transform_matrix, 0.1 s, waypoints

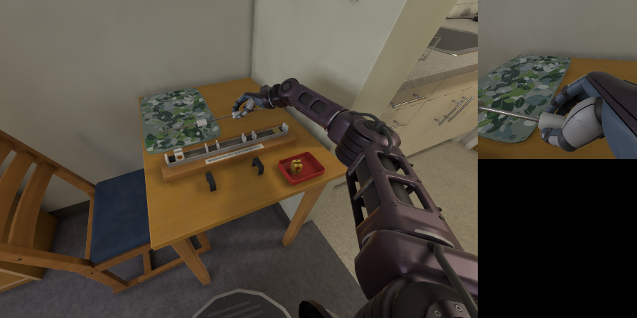R 680 -161 836, 0 71 -71, 99 10 10, 16, tips 12 23 104, 20 50 105, 5 52 105, -9 35 47, -18 35 43. Base. Head -15 47. Camera 129 -23 1207, 66 -17 -73, -26 -97 0
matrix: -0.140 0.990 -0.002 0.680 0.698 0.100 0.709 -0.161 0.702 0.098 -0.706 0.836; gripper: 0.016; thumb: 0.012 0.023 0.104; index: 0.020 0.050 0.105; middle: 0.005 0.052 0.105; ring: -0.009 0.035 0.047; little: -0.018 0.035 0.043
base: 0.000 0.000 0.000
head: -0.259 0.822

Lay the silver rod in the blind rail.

matrix: -0.106 0.994 0.027 0.648 0.725 0.059 0.686 -0.163 0.680 0.092 -0.727 0.856; gripper: 0.002; thumb: 0.015 0.043 0.097; index: 0.019 0.041 0.102; middle: 0.005 0.045 0.102; little: -0.017 0.034 0.044
base: 0.000 0.001 0.000
head: -0.254 0.823
